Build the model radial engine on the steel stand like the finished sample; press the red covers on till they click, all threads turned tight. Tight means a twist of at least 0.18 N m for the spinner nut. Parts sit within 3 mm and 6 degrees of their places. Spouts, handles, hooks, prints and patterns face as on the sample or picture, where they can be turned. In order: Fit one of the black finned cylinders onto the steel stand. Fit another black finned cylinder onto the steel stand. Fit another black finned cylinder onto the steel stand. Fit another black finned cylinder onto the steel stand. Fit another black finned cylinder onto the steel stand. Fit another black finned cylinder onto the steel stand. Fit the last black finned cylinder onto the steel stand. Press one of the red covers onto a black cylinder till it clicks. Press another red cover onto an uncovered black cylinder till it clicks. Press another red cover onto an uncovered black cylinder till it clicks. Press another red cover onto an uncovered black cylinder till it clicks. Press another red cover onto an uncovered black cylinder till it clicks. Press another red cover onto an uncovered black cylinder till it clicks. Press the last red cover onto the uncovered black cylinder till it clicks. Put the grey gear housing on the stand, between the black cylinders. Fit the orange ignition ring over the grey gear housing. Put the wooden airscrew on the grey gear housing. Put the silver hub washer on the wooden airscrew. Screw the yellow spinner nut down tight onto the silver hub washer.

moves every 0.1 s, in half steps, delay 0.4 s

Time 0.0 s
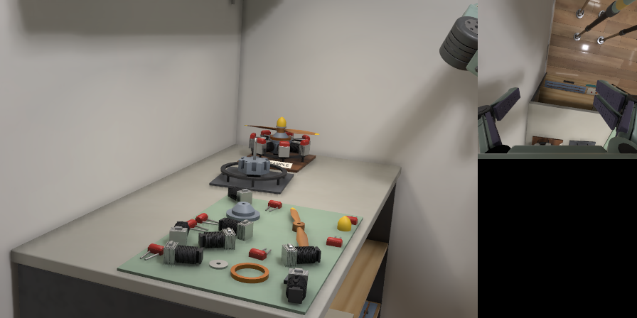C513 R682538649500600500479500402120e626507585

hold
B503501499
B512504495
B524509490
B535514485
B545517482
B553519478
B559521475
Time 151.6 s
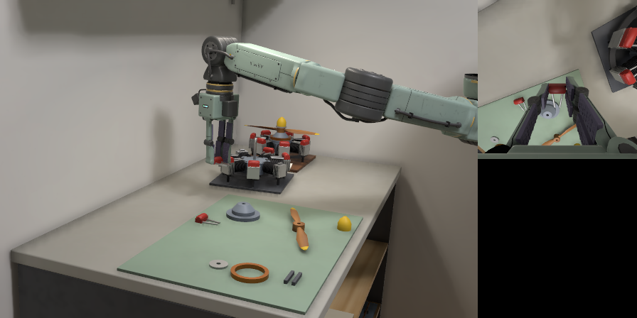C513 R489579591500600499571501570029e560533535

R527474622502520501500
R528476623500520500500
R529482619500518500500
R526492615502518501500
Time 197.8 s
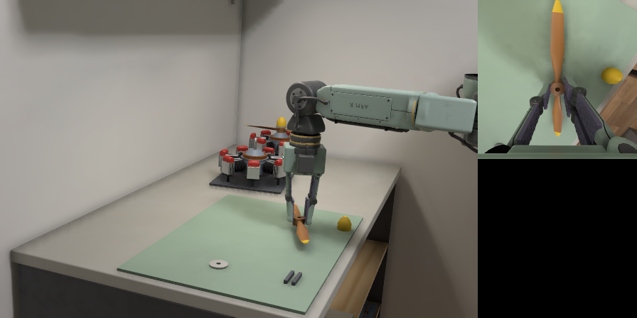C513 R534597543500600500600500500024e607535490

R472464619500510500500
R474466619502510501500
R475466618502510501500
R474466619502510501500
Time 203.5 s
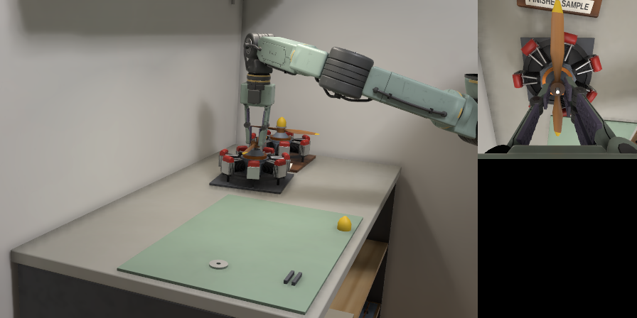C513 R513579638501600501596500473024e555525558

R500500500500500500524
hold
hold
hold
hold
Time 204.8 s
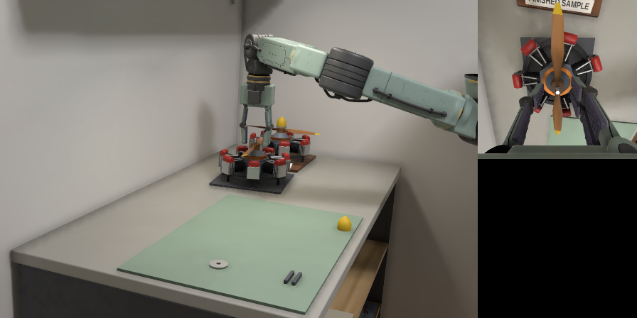C513 R513578638500600501596500473048e555525558

R484510379
R482514374
R483516372
R482518369498500499500
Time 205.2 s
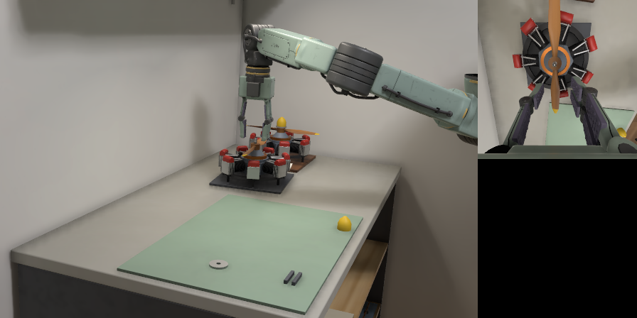C513 R511573625500600501596500473048e558522548

R483518372
R481516371
R482516374
R484516370
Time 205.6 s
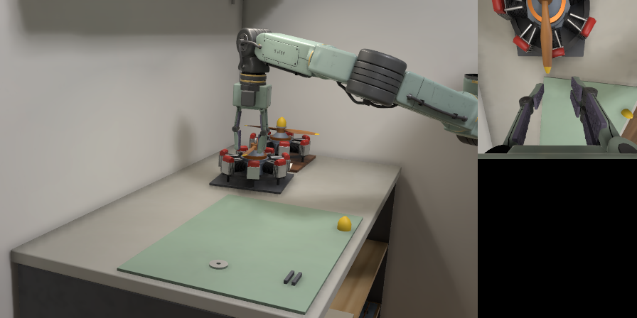C513 R507575598500600501596500473048e566525529

R483518372
R482516374
R483516372
R484516370
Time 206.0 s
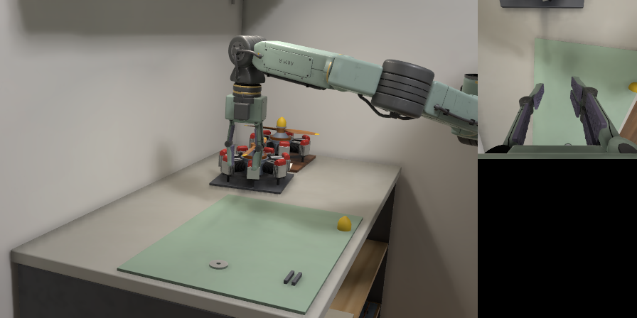C513 R504579570500600501596500473048e575528515

R483518372
R482518374
R483516381
R484516388
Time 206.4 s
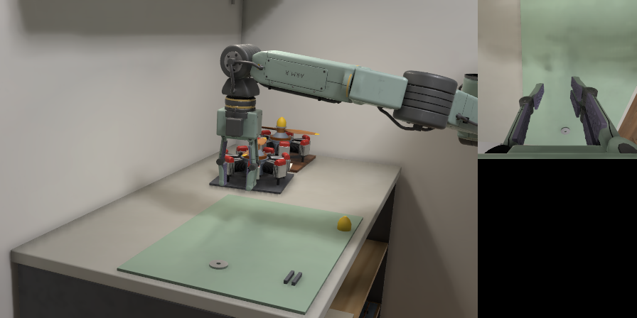C513 R500582542501600501596499473048e582531506

R486516398
R487516417
R489514434
R494514456
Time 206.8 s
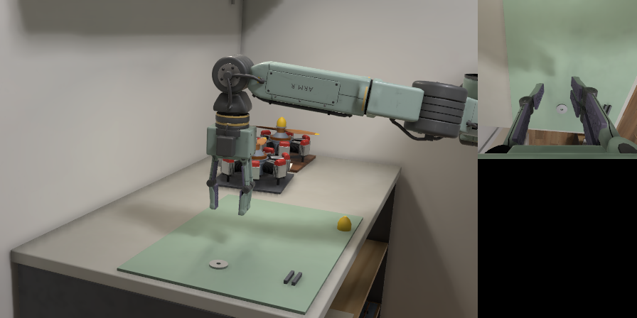C513 R497586515501600501596499473048e585535503

R494512477
R497512489
R499510497
R500508500499500502500
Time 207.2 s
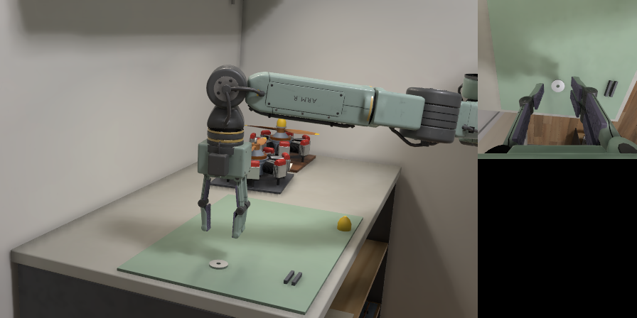C513 R494589495501600501596499473048e583537504

hold
hold
hold
R499512502
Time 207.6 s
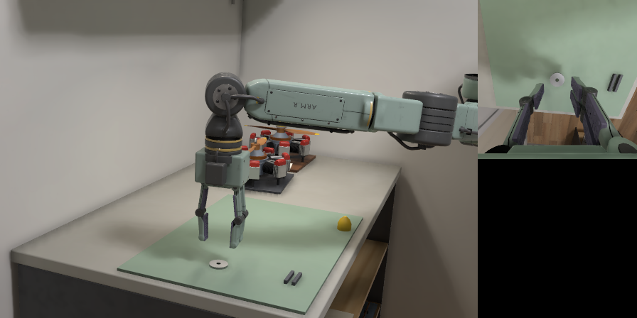C513 R494592492501600500596499473048e583539504

R499524502
R500538500
R500542500
R500536500
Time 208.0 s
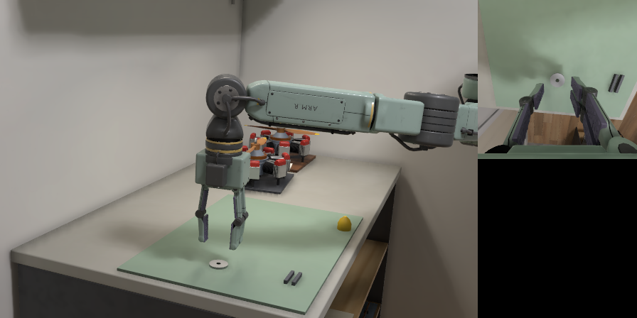C513 R494593492500600500596500473048e583539504

R500524500
R500514500
hold
hold
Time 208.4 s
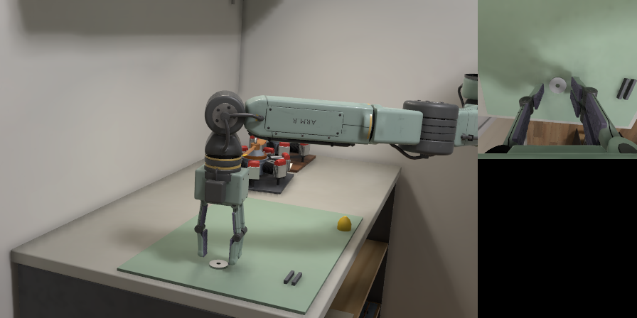C513 R494601492500600500596500473048e583542503

hold
R500500500500500500473
hold
hold
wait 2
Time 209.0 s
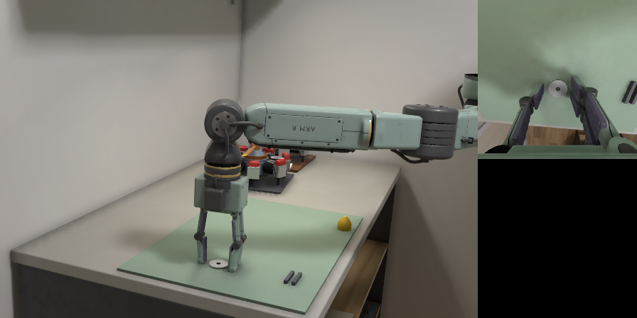C513 R494603492500600500596500473048e583544503

hold
hold
hold
hold
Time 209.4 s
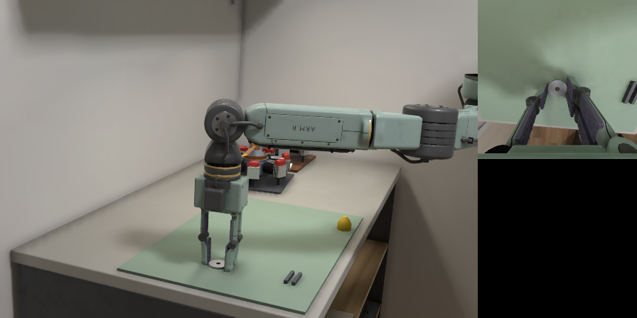C513 R494603492500600500596500473033e583544503

hold
R500494500
R500484500
R503474515
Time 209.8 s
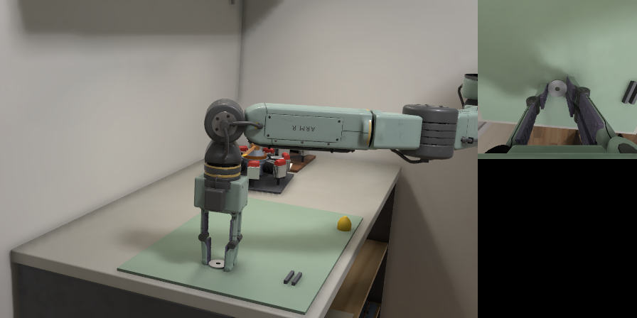C513 R494603492500600500596500473032e583544503

R506472541
R509470570
R511470591
R514470607
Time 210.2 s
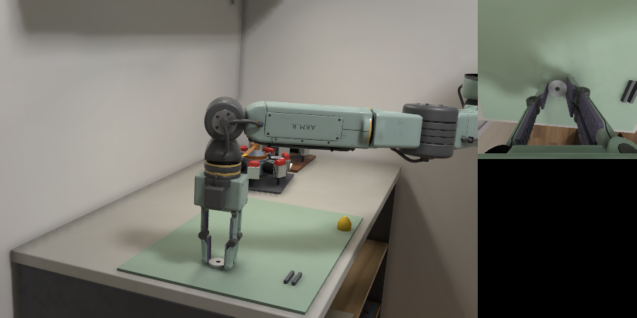C513 R494602492500600500596500473032e583543503

R516472617
R515472618
R516472621
R516474621
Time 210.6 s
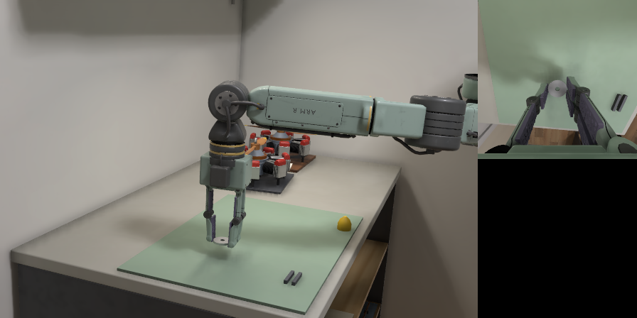C513 R495595506500600500596500473032e586539502

R515474623
R517472624
R517474619
R515472618
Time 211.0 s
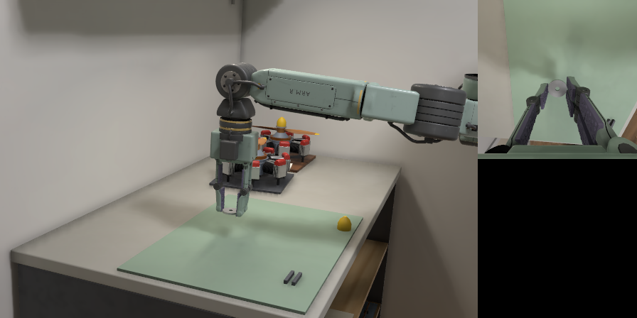C513 R499589531500600500596500473032e585535503

R514472620
R515472623
R517474619
R517474619
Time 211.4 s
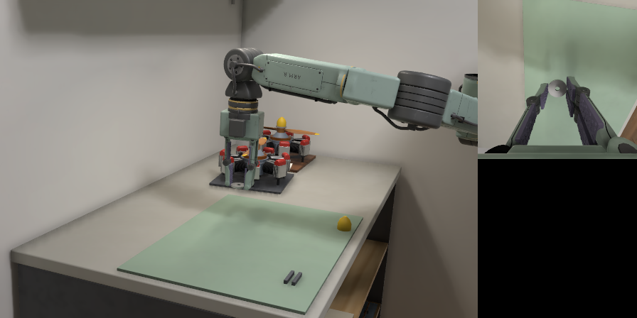C513 R502584557500600499596500473032e579531510

R515474618
R515474618
R515474618
R515474618
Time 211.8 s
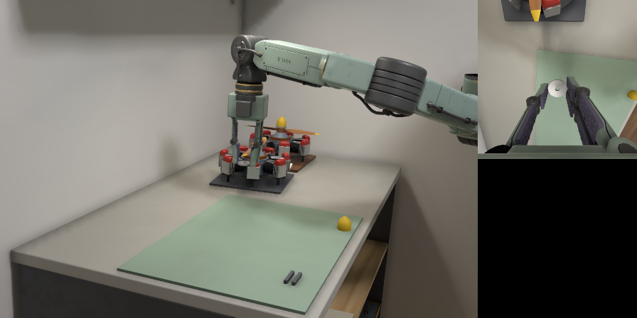C513 R506578584500600500596500473032e570526521

R515478609
R514484595
R511488582
R509496565
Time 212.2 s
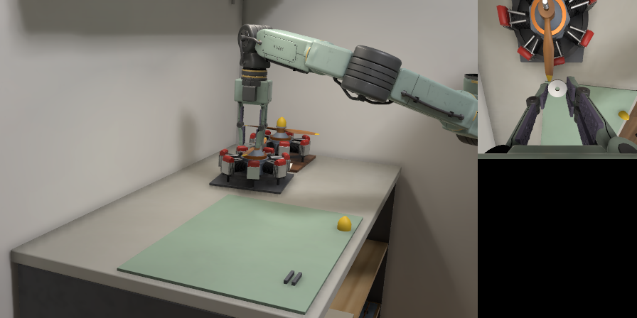C513 R509572609500600500596500473032e562523538

R506502548
R502508526
R502514513
R501516503
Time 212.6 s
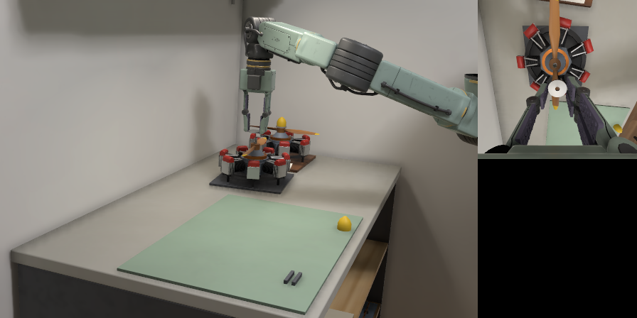C513 R512568631500600500596500473032e557520554

R500514500
R498508499
R500504500
R500502500
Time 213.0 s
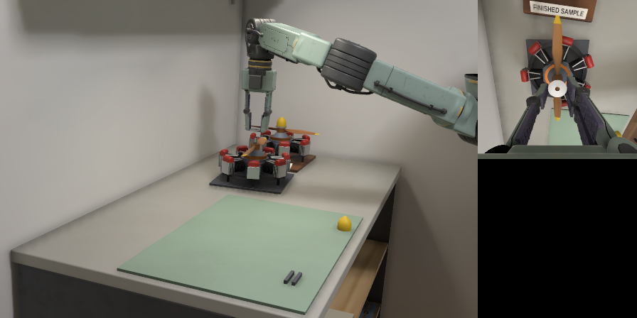C513 R513569638500600500596500473032e556521560

hold
hold
hold
R500504500
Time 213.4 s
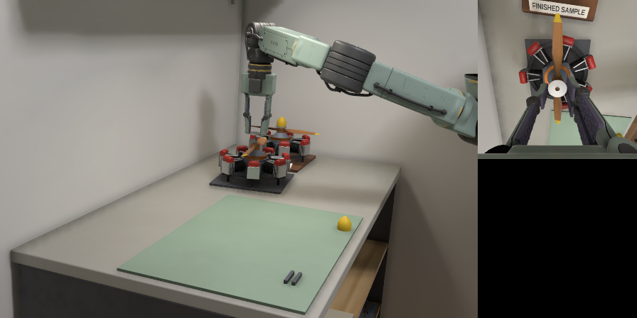C513 R513571638500600500596500473032e556522559

R501508498
R501510498
R500510500
R500510500
R500510500
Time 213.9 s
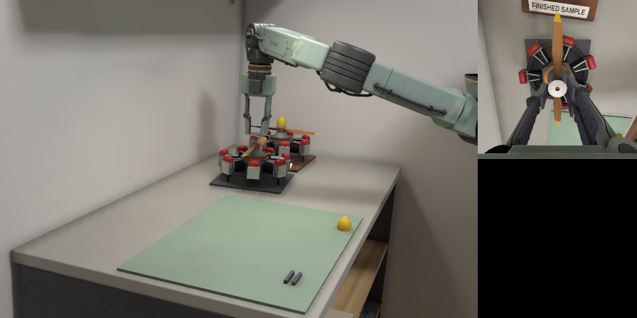C513 R513572638500600500596500473032e556522559

R503510499
R505510498
R504512497
R504512497499500497500
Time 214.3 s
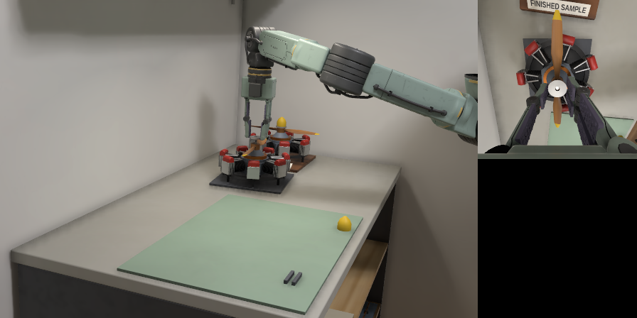C513 R513574638500600500596500473032e556523559

R501508498
R497504501
R496504500
R495504502
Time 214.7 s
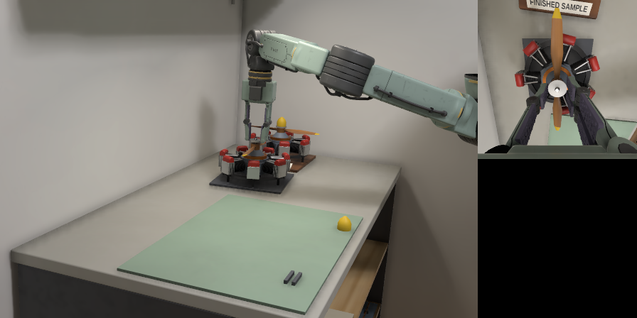C513 R513577638499600501596501473032e555524558

R499500502
R501500503
R502500501
R499500497
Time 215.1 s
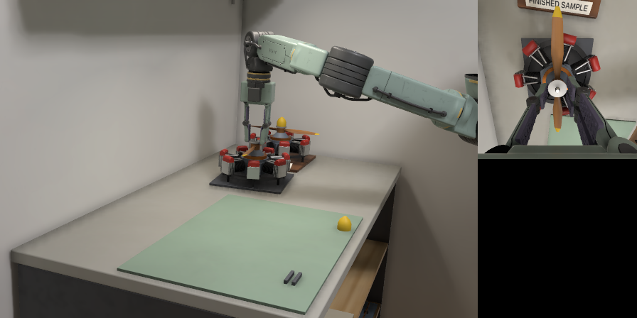C513 R513577638501600500596499473032e555525559

R498500495
R498500495
R499502497
R500504500
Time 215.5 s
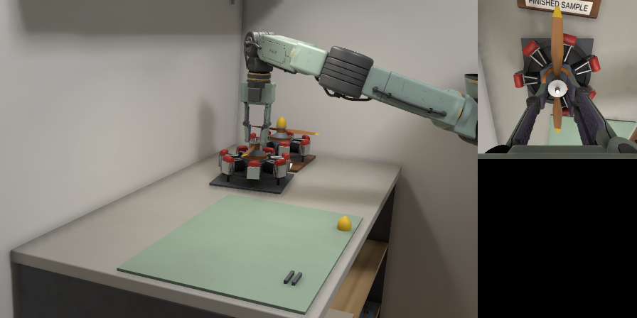C513 R513577638500600500596500473032e555525559

hold
hold
hold
R500500500500500500513
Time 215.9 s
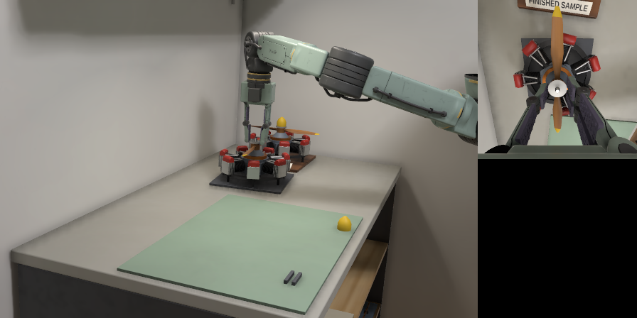C513 R513577638501600501596500473032e555525558

hold
hold
hold
hold
hold
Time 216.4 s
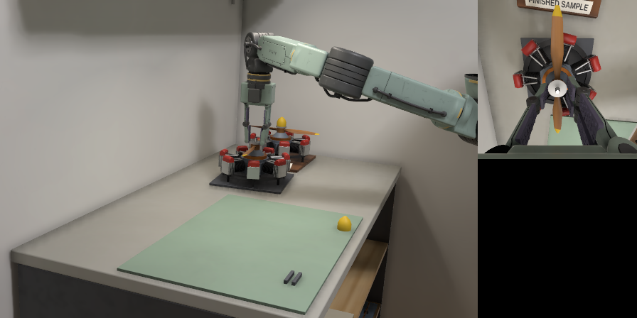C513 R513578638501600500596500473032e555525559

R500498500
R500486500
R501472498
R506460489500494500500
R514458473500486500500
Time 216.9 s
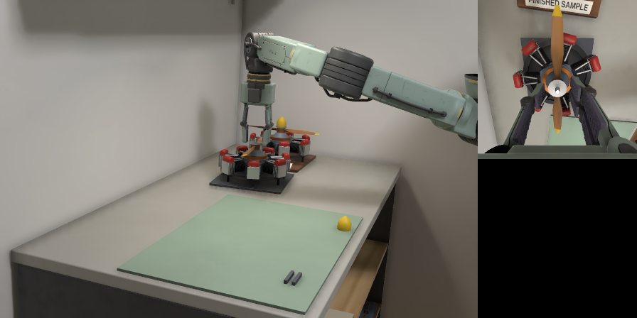C513 R513578638501600500596499473045e555525559

R528472447500472500500
R541492422500458500500
R548508403500448500500
R552518396498444499500
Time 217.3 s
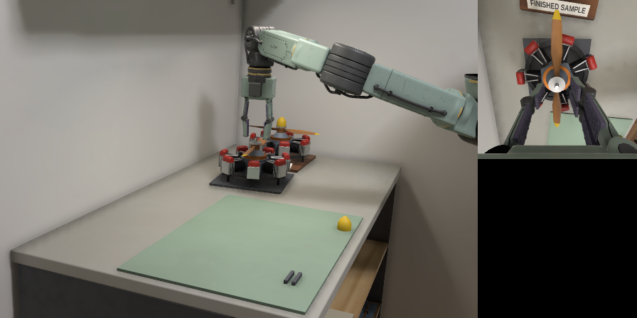C513 R513573637501600500597500474045e556522558

R554524395499444497500e551502393
R557526394501444498500e551526393
R555528394501444498500e562522399
R556528392499442497500e574510405
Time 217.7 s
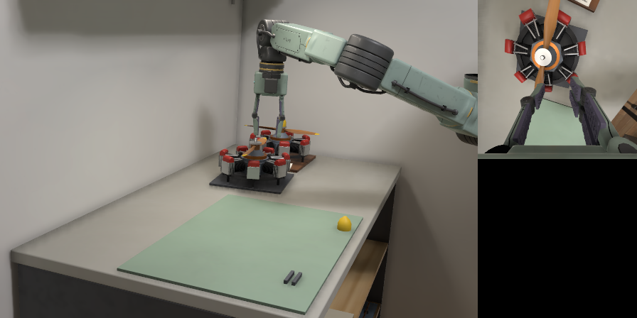C513 R521570622499600500600501502045e562518542

R555526394499442497500
R555528394499442497500
R555528394499442497500
R555528394498444499500
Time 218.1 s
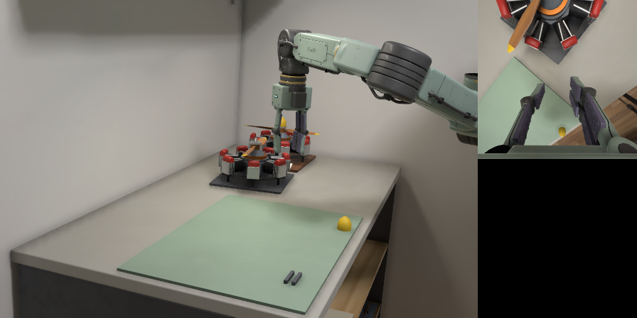C513 R533575599499600501590500543045e575520519

R556528392498444499500
R554528395499444497500
R547526410501450498500
R538524427498460499500
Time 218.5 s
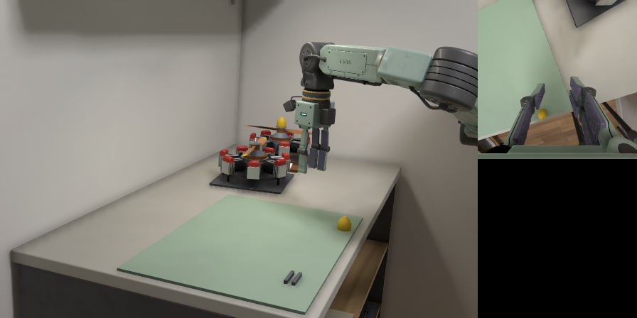C513 R545581577500600500564500577045e594521501

R525522448498474499500
R514518469498484499500
R507514486
R503512495
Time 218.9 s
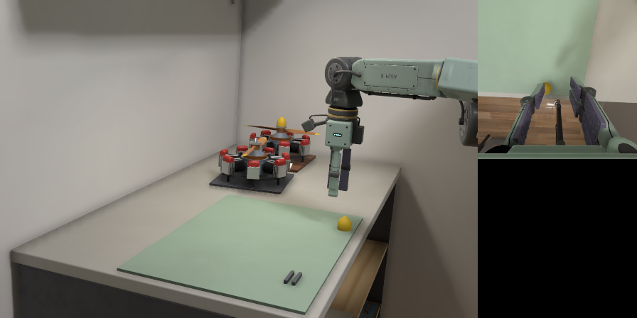C513 R556587555500600501529499596045e619522489

R500510500500500500500
hold
hold
hold
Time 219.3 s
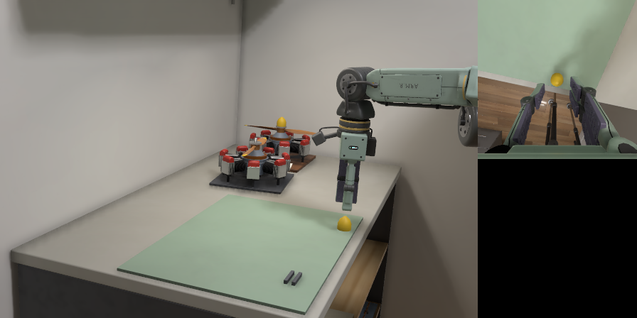C513 R560591547500600500515500599045e628524487

R500510500
R500524500
R499536502
R499542502
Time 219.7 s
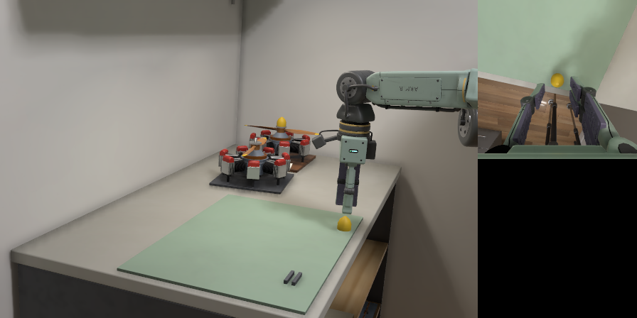C513 R560592547500600500515500599045e627524487

R500534500
R500522500
R500512500
R500506500
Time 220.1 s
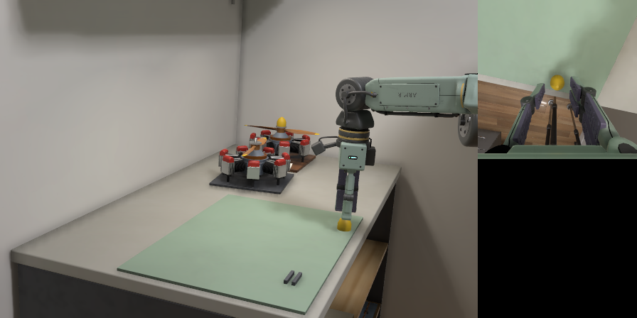C513 R560597547500600500515500599045e626526487

hold
hold
hold
R500500500500500500472
